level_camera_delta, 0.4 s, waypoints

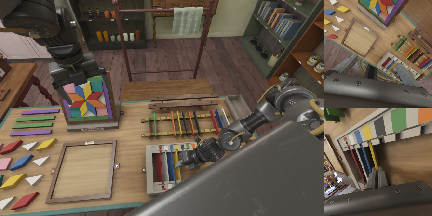R 87 768 235, -57 82 -5, 82 57 7, 5. L -227 374 338, 0 100 0, 89 0 46, 110. Camera 805, 1 80 60, 100 -1 0

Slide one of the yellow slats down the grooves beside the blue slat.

R501496502500500501515 L500500500500500500500
